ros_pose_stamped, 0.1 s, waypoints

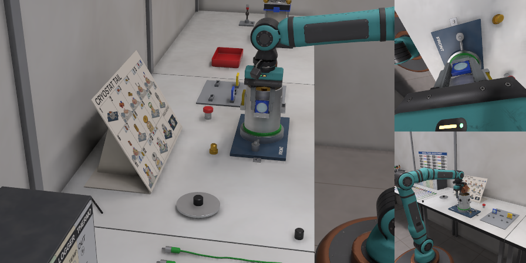R 478 -178 135, 0 0 -100, 94 -35 0, 43. Camera 953 1374 827, -16 -89 -44, -99 17 1
pose: {position: {x: 0.4777, y: -0.1781, z: 0.1348}, orientation: {x: -0.821, y: -0.571, z: -0.003, w: 0.001}}
gripper: {position: 0.0428}

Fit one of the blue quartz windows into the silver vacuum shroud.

pose: {position: {x: 0.4777, y: -0.1778, z: 0.1337}, orientation: {x: -0.820, y: -0.573, z: -0.003, w: 0.005}}
gripper: {position: 0.0500}
